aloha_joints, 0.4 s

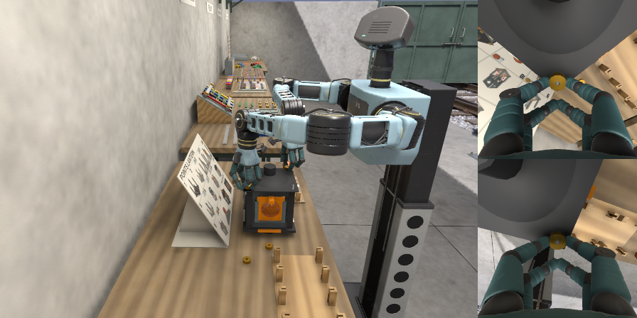R joints 91 24 -92 119 -85 89 -12, 319 -19 194, -8 -2 -100, 30 -95 0, 17, tips 18 -16 130, 19 17 130, -19 5 126, -19 -5 126. L joints 100 37 -102 97 92 -84 15, 498 147 195, 6 6 -100, -71 71 0, 17, tips 18 17 130, 19 -17 130, -19 -5 126, -19 5 126. Torso joints 737. Base. Camera 492 1059 676, 2 -92 -39, -100 -2 0
[1.737, 0.640, -1.788, 1.697, 1.606, -1.463, 0.261, 0.16, 0.018, 0.017, 0.130, 0.019, -0.017, 0.130, -0.019, -0.005, 0.126, -0.019, 0.005, 0.126, 1.596, 0.413, -1.609, 2.078, -1.489, 1.549, -0.215, 0.16, 0.018, -0.016, 0.130, 0.019, 0.017, 0.130, -0.019, 0.005, 0.126, -0.019, -0.005, 0.126, 0.737, 0.000, 0.000, 0.000]

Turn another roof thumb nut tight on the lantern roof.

[1.716, 0.641, -1.759, 1.695, 1.609, -1.403, -0.763, 0.03, 0.018, -0.009, 0.116, 0.019, 0.021, 0.106, -0.019, 0.019, 0.109, -0.019, -0.019, 0.109, 1.607, 0.412, -1.614, 2.079, -1.504, 1.469, 0.806, 0.02, 0.018, 0.009, 0.117, 0.019, -0.021, 0.107, -0.019, -0.019, 0.109, -0.019, 0.018, 0.110, 0.736, 0.000, 0.000, 0.000]
